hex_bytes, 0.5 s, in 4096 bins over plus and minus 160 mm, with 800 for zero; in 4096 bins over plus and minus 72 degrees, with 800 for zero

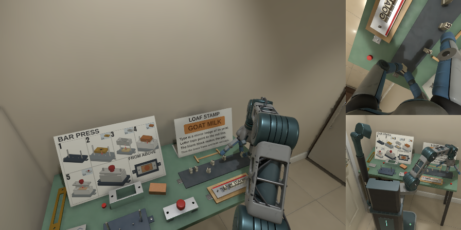R 363 619 624, 0 100 1, -16 -1 99, 12, tips 0 -16 157, 116 0 145, 0 15 157, -116 0 145. Base. Camera 1475, 0 53 85, 100 0 0

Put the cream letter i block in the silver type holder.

B9B4677D67A079E750FFF8008008007EA80080C80080080081180080E800800800
